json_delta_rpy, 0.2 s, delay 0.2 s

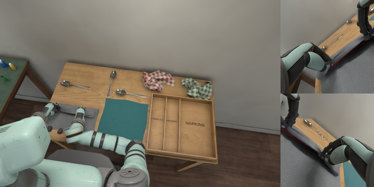R 385 95 31, 32 17 -93, 95 0 32, 0, tips 13 37 103, 20 45 104, 4 45 104. L 388 228 34, 32 -17 -93, -95 0 -32, 0, tips 13 -35 103, 16 -47 105, 4 -44 104. Base. Camera 56 -245 985, 47 3 -88, 13 -99 3

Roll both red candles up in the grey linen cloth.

{"right": {"position": {"x": -0.6, "y": 0.1, "z": -5.0}, "rotation": {"roll": 0.1, "pitch": -0.1, "yaw": 0.0}}, "left": {"position": {"x": -1.3, "y": -0.5, "z": -5.0}}}
